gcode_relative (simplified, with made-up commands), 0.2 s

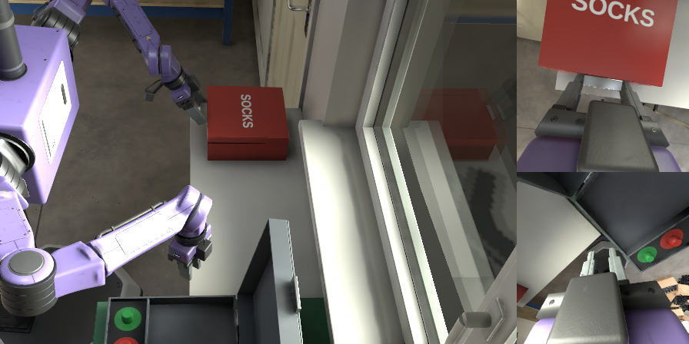R 462 -264 152, 0 0 -100, -44 -90 0, 24. L 424 306 96, 52 6 -85, 12 -99 0, 70. Base. Camera 568 -1078 1384, 2 67 -74, 100 5 7

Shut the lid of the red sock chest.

T2 G91 G1 X-0.4 Y-0.1 Z-2.3 A0.0 B0.0 C0.0 S63.7
